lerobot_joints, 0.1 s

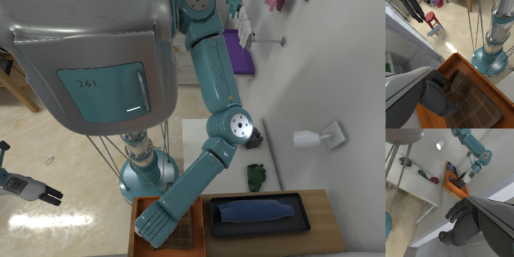R joints 10 78 -50 126 67 -26 -18, 285 -242 413, 5 8 -100, 52 85 9, 34, tips 15 22 124, 21 71 125, 4 71 125. L joints 57 14 -73 73 64 -81 -45, 442 77 395, 8 47 -88, 15 87 47, 30, tips 15 -24 125, 21 -70 126, 4 -68 125. Torso joints 601. Base. Camera 506 104 1079, -48 18 -86, 23 97 8
{"right_j1.pos": 9.9, "right_j2.pos": 77.6, "right_j3.pos": -49.7, "right_j4.pos": 126.1, "right_j5.pos": 66.9, "right_j6.pos": -26.0, "right_j7.pos": -17.8, "right_grip.pos": 35, "right_thumb_x.pos": 14.9, "right_thumb_y.pos": 22.3, "right_thumb_z.pos": 123.9, "right_index_x.pos": 21.2, "right_index_y.pos": 71.1, "right_index_z.pos": 125.1, "right_middle_x.pos": 4.1, "right_middle_y.pos": 71.2, "right_middle_z.pos": 125.1, "left_j1.pos": 57.3, "left_j2.pos": 14.2, "left_j3.pos": -73.5, "left_j4.pos": 73.2, "left_j5.pos": 63.5, "left_j6.pos": -80.9, "left_j7.pos": -45.2, "left_grip.pos": 31, "left_thumb_x.pos": 15.2, "left_thumb_y.pos": -24.3, "left_thumb_z.pos": 124.5, "left_index_x.pos": 20.9, "left_index_y.pos": -70.3, "left_index_z.pos": 125.7, "left_middle_x.pos": 4.0, "left_middle_y.pos": -67.9, "left_middle_z.pos": 125.2, "t1.pos": 600.5, "forward.pos": 0.0, "left.pos": 0.0, "turn_left.pos": 0.0}

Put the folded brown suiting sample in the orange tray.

{"right_j1.pos": 9.9, "right_j2.pos": 77.6, "right_j3.pos": -49.7, "right_j4.pos": 126.0, "right_j5.pos": 66.9, "right_j6.pos": -26.0, "right_j7.pos": -17.9, "right_grip.pos": 35, "right_thumb_x.pos": 14.8, "right_thumb_y.pos": 21.4, "right_thumb_z.pos": 124.3, "right_index_x.pos": 21.2, "right_index_y.pos": 71.1, "right_index_z.pos": 125.1, "right_middle_x.pos": 4.0, "right_middle_y.pos": 71.5, "right_middle_z.pos": 124.8, "left_j1.pos": 57.4, "left_j2.pos": 14.0, "left_j3.pos": -73.3, "left_j4.pos": 72.9, "left_j5.pos": 63.9, "left_j6.pos": -81.0, "left_j7.pos": -45.4, "left_grip.pos": 32, "left_thumb_x.pos": 15.3, "left_thumb_y.pos": -24.1, "left_thumb_z.pos": 124.1, "left_index_x.pos": 21.1, "left_index_y.pos": -69.8, "left_index_z.pos": 125.2, "left_middle_x.pos": 4.0, "left_middle_y.pos": -69.8, "left_middle_z.pos": 125.4, "t1.pos": 600.5, "forward.pos": -0.1, "left.pos": 0.0, "turn_left.pos": 0.0}
